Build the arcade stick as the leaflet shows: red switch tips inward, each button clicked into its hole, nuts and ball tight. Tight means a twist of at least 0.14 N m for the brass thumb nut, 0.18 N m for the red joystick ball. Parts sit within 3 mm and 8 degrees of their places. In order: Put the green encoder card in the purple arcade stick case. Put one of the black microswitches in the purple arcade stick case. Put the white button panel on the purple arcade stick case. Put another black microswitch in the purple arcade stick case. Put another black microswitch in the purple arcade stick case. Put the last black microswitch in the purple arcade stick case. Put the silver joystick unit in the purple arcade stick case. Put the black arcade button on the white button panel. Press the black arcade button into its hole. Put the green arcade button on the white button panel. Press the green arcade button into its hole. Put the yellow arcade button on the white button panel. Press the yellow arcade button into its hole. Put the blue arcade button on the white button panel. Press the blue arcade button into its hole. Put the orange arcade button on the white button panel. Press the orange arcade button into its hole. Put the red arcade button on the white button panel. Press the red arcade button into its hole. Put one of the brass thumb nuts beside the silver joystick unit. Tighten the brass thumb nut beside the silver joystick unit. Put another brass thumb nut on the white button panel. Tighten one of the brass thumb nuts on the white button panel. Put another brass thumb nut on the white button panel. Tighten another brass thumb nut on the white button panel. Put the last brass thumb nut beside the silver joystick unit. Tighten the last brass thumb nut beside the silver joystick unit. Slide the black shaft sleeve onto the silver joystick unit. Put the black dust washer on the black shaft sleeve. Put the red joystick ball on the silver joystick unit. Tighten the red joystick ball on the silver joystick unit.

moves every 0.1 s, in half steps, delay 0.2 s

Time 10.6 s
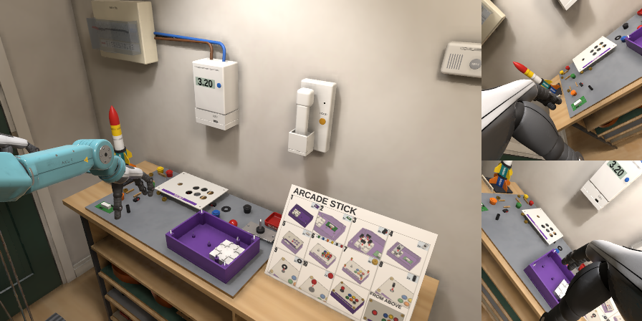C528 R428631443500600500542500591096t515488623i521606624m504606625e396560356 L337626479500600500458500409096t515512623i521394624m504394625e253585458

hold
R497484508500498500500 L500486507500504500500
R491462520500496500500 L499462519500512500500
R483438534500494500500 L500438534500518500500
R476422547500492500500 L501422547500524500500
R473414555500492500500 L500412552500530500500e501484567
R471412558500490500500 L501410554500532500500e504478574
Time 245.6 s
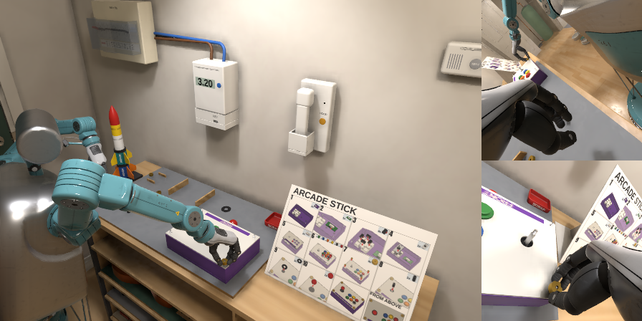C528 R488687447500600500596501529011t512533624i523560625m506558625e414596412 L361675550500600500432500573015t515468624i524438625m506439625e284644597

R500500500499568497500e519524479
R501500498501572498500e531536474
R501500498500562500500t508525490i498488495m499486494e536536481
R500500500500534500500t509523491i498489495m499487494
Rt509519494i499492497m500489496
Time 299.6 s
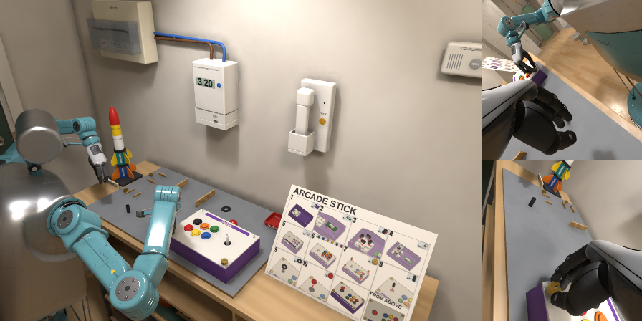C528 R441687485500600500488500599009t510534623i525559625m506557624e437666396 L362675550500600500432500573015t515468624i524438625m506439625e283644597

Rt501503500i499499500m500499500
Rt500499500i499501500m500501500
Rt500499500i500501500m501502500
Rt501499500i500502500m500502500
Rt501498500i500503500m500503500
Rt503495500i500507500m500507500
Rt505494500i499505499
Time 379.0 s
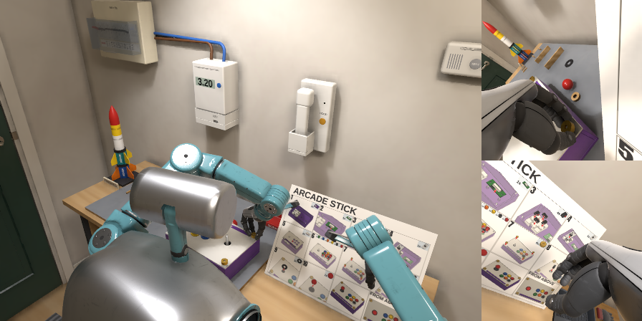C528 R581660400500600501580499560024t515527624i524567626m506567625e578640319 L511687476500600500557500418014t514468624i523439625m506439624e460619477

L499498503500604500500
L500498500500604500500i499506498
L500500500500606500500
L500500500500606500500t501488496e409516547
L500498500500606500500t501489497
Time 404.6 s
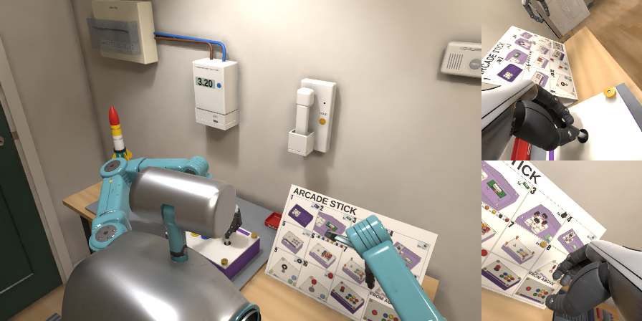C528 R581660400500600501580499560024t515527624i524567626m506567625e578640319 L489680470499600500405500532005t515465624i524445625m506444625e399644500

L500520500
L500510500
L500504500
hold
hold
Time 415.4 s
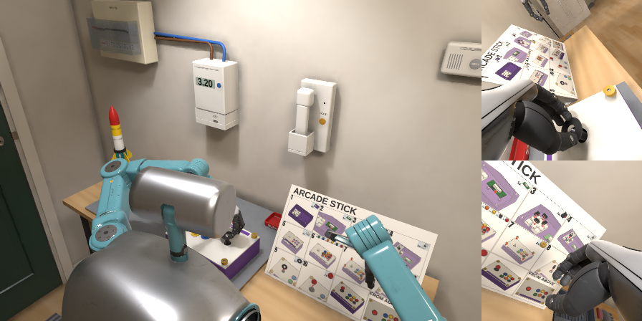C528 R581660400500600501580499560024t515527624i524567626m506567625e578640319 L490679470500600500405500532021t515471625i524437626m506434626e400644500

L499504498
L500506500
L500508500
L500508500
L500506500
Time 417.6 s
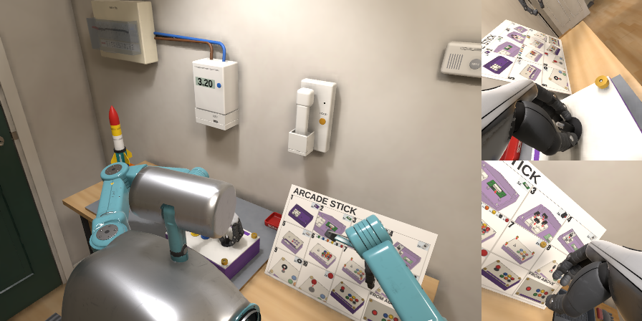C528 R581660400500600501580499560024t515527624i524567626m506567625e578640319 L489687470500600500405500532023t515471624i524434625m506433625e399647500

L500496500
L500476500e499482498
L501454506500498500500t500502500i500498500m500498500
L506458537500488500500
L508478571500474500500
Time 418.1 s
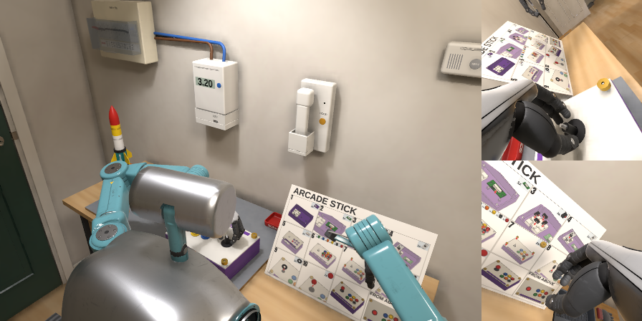C528 R581660400500600501580499560024t515527624i524567626m506567625e578640319 L490681472500600500405500530030t515475625i524431626m506431625e399644500

L511502592500466500500t500503500i500497500m500497500
L510518601502464499500t500502500i500498500m500498500
L511528602502464499500t500504500i500496500m500496500
L512530600500464500500t500502500i500498500m500499500e498506501
L510536590500466500500t500504500i500496500m500497500
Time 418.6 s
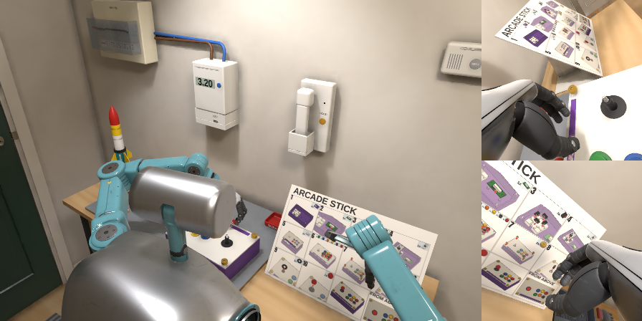C528 R581660400500600501580499560024t515527624i524567626m506567625e578640319 L492683494500600500400500503036t515478625i524428626m506427625e397646499

L510540575502472499500t500502500i500499500m500499500
L507542550502482499500t500503500i500498500m500497500
L503536527502490499500
L500522511
hold
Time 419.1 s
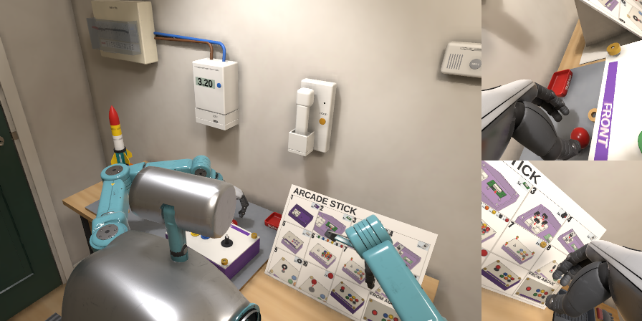C528 R581660400500600501580499560024t515527624i524567626m506567625e578640319 L494693511500600499402500482043t515482625i524424626m506424625e398649500

hold
hold
L497520499
L497540497
L497544499
L499534498
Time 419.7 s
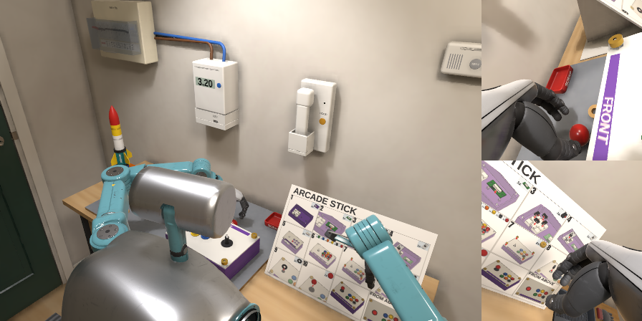C528 R581660400500600501580499560024t515527624i524567626m506567625e578640319 L493696511500600500402500481044t515483625i524424626m506423625e398651500

L500520500
hold
hold
Lt501496500i500504500m500503500
Lt501494500i500506500m500505500
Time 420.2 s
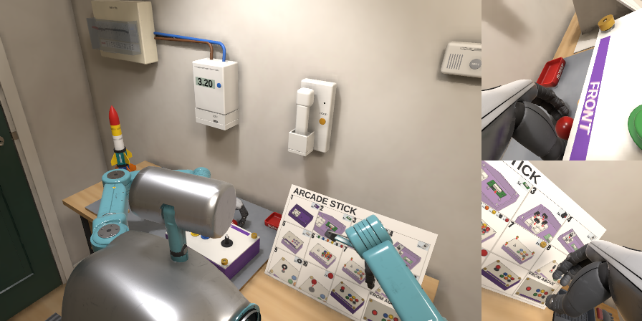C528 R581660400500600501580499560024t515527624i524567626m506567625e578640319 L493702511500600500402500481043t515482625i524425626m506424625e397653500

Li500506500
Lt500495500i500506500m500505500
Lt500496500i500506500m500505500
Lt500496500i500507500m500505500
Lt500501500i500501500m500505500
Lt500496499i499504499m500501499
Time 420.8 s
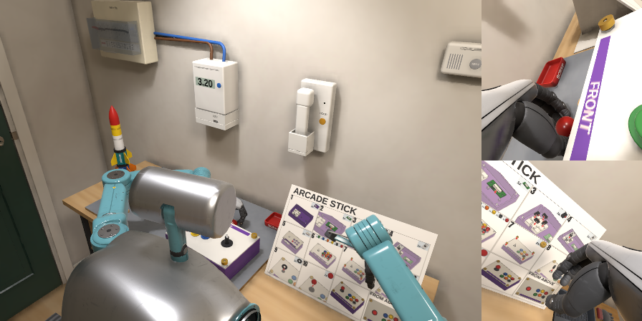C528 R581660400500600501580499560024t515527624i524567626m506567625e578640319 L493702511500600500402500481030t515476625i524432626m506431625e397653500

Lt501489497i499506498m500503498
Lt501482496i499508498m500505498
Lt502482496i499509498m500506498
Li498509497m500507498
Lt502484496i498510497
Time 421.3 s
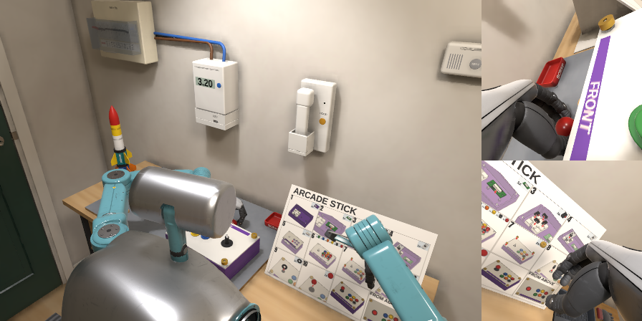C528 R581660400500600501580499560024t515527624i524567626m506567625e578640319 L493702511500600500402500481027t515475624i525434626m506432625e397653500

hold
hold
L499474498500496500500
L499446492500492500500
L497434479500482500500e499468498
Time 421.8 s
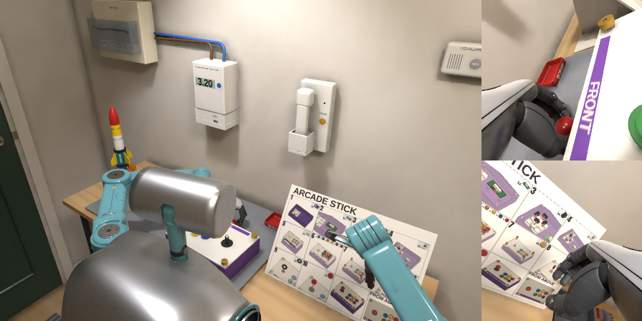C528 R581660400500600501580499560024t515527624i524567626m506567625e578640319 L493702511500600500402500481026t515475624i524434626m506432625e397652500

L497438469500470500500e501462497
L496450462500462500500
L497462460500460500500
L497472460500462500500
L496476462500462500500
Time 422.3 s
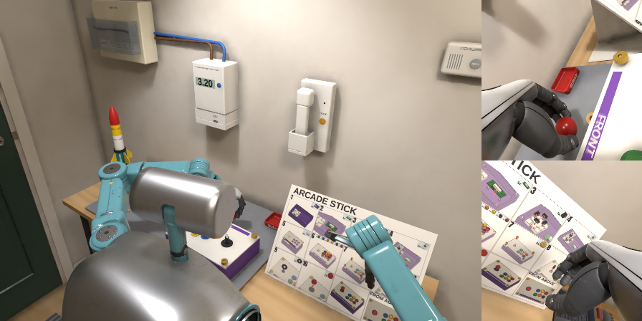C528 R581660400500600501580499560024t515527624i524567626m506567625e578640319 L492687504501600500409501458026t515475624i524434626m506432625e398644499

L496480462498462501500
L497484460498462501500
L497486460500460500500
L496486462500460500500
L495486460500462500500e550466495
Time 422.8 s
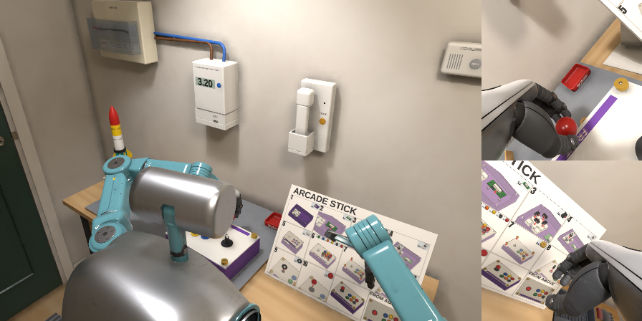C528 R581660400500600500580499560024t515527624i524567626m506567625e578640319 L491681493500600500430500429026t515475624i524434626m506432625e406639500

L497484460500462500500e554464493
L497484460501462502500e556462492
L496486462498462501500e555466486
L496486462498462501500e552452479
L495484460500462500500e551438468
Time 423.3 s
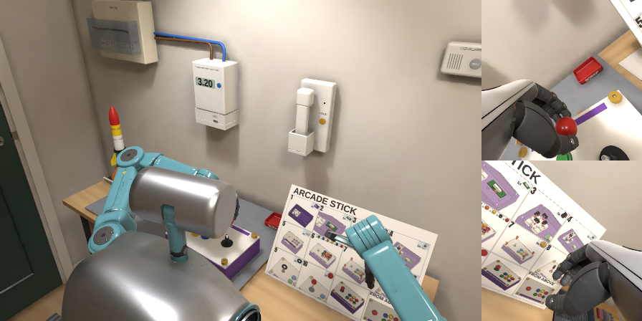C528 R581660400500600500580499560024t515527624i524567626m506567625e578640319 L490677483500600501460501409026t515475624i524434626m506432625e419630498

L497486460500460500500e546430462
L498490461500462500500e539428456
L497500469500468500500e534442458
L496510477500476500500e527462468
L499510487498488501500e514480483
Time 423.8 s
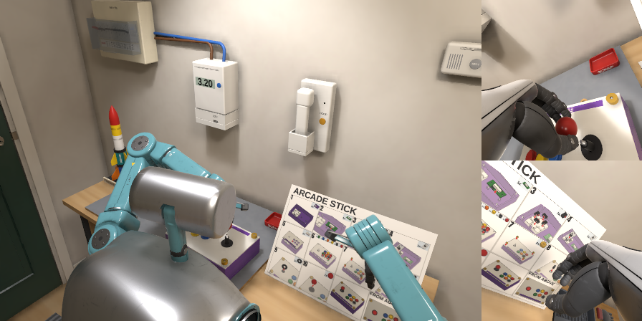C528 R581660400501600500580499560024t515527624i524567626m506567625e578640319 L490674472500600501494501400026t515475624i524434626m506432625e431613488

hold
hold
hold
L500502500
L502504499
Lt503484496
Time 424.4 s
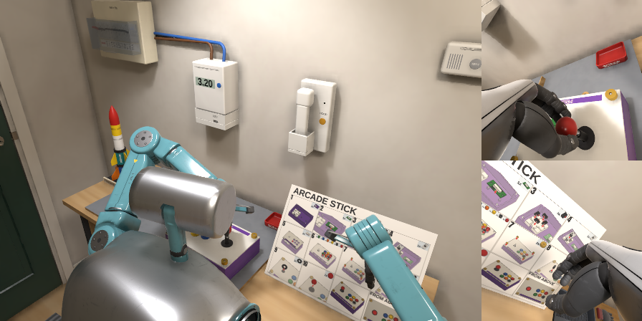C528 R581660400500600501580499560024t515527624i524567626m506567625e578640319 L489676470500600500502500400026t515475624i524434626m506432625e433610486

L502504499
L500506500
L500510500
L500512500
L500512500
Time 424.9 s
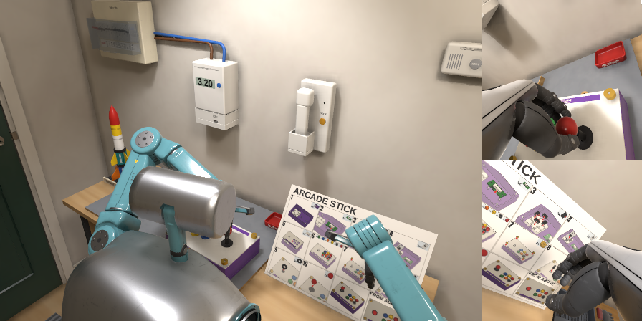C528 R581660400500600501580499560024t515527624i524567626m506567625e578640319 L489677470500600500502500400026t516475624i524434626m506433625e434611486

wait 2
L500502500t502488497i499507498m500505498
Lt501496499i500502499m500502499
Lt500501500i500499500m500499500
Lt500501500i500499500m500499500
Lt500502500i500498500m500498500
Lt500502500i500498500m500497500
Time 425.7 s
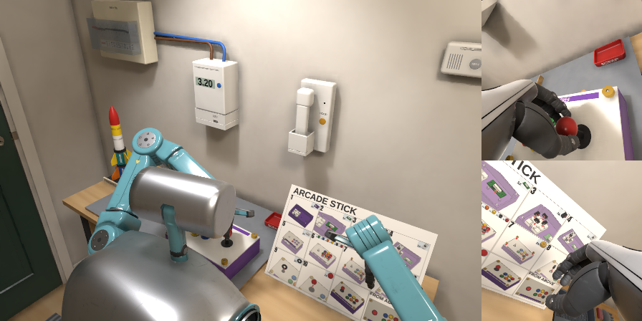C528 R581660400500600501580499560024t515527624i524567626m506567625e578640319 L489679470500600500502500400031t516477624i525432626m506431625e434612487

Lt500504500i500496500m500496500
Lt500503500i500495500
Lt500501500i499497500m500499500
L500500500
hold
L498500501
Lt499496500i500504500m500502500
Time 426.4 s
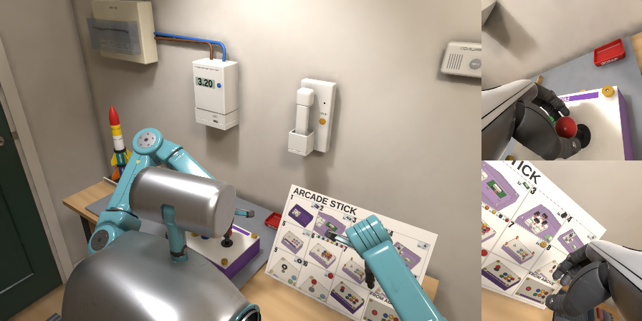C528 R581660400500600501580499560024t515527624i524567626m506567625e578640319 L489679470500600500502500400037t516480624i524427626m506427625e434612487

Lt499494500i500506500m500504500
Li500506500
Lt501500500i500506500m500504501
Lt500501500i500501500m500504501
Lm500505500
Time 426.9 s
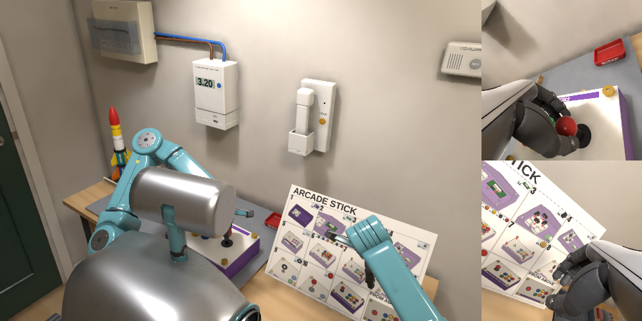C528 R581660400500600501580499560024t515527624i524567626m506567625e578640319 L489679470500600500502500400030t515476625i524432626m506431625e434612487

L497500499t500495499i500504499m500502499
Lt501488498i499508498m500504498
L499500498500506500500t501485497i499509498m500506498
L500500500500542500500m500506498
L500500500500582500500
L498500501500600500500e403538537
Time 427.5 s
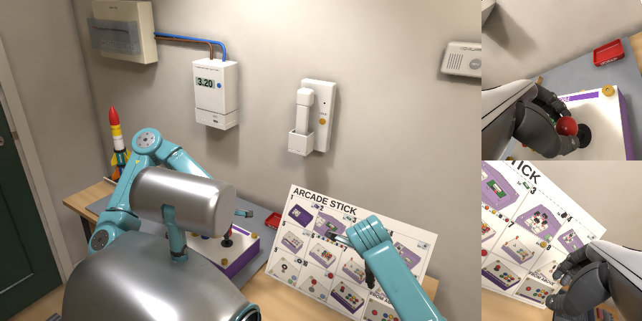C528 R581660400500600501580499560024t515527624i524567626m506567625e578640319 L489679470500600500481500402027t515476625i524434626m507433626e431613488

L499500498500602500500t501485496i499509497m499507497
L499500498500604500500t501483495i498510497
L498500501498604501500t501481495i498511497m500508497e400558517
L498500501498600501500
L500500500500596500500t501482495
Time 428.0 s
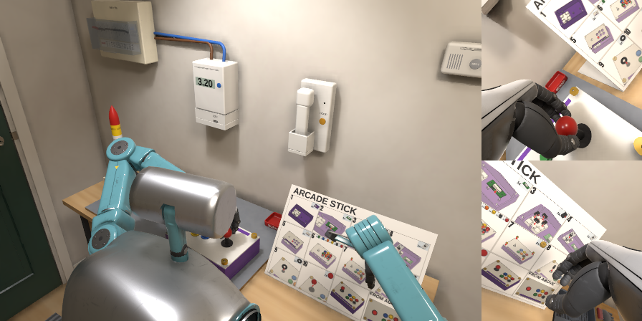C528 R581660400500600501580499560024t515527624i524567626m506567625e578640319 L489679470499600500413499450027t516475624i524434626m506433625e405626496

L500500500499594498500
L500500500497594499500
L500500500498598501500e518548516
L500500500500602500500
L501502502500604500500
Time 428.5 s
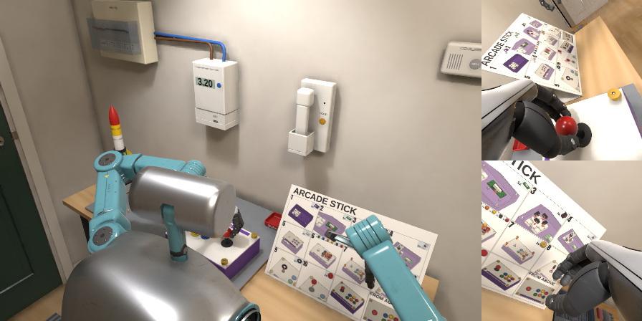C528 R581660400500600501580499560024t515527624i524567626m506567625e578640319 L489679470500600500407500536027t515475624i524434626m507433625e399638499

L500500500500604500500
L500500500501604502500e587514509
L500500500501604502500
L500500500500604500500e595504497
L500500500502604499500e594492489
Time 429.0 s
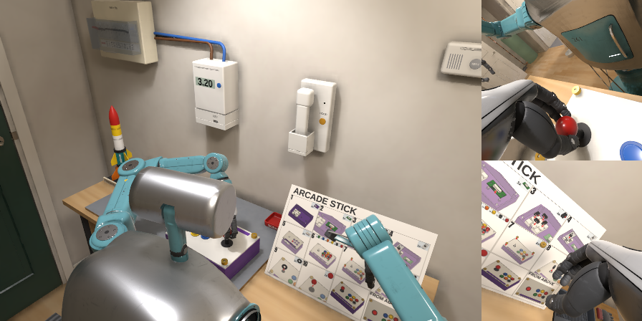C528 R581660400501600500580499560024t515527624i524567626m506567625e578640319 L489679470500600499485501599027t515475624i524434626m507433625e418645502

L500500500503604501500
L500500500503604501500t501483495m499508497e584480477
L502500499503578501500t500492498i499505499m500504499e555472480
L500500500503536501500t500499500i500499500m500499500
Lt500501500i500499500
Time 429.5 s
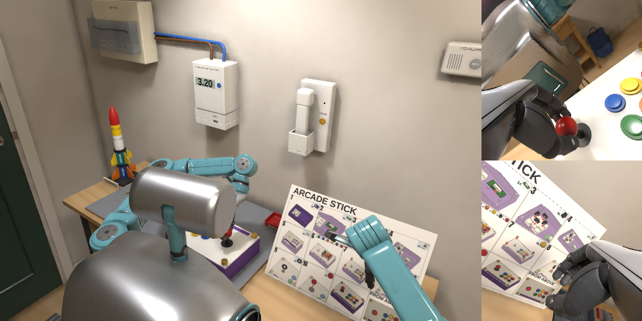C528 R581660400500600500580499560024t515527624i524567626m506567625e578640319 L489679470500600499562500578028t515476624i524434626m507433625e439642498

Lt500501500i500498500m500498500
L501500502502470499500t500501500i500498500m500498500
L500500500502426499500t500503500i500497500m500496500e446496516
L498500501500400500500i500497500m500496500
L498500501500392500500t500502500i500496500e406494516
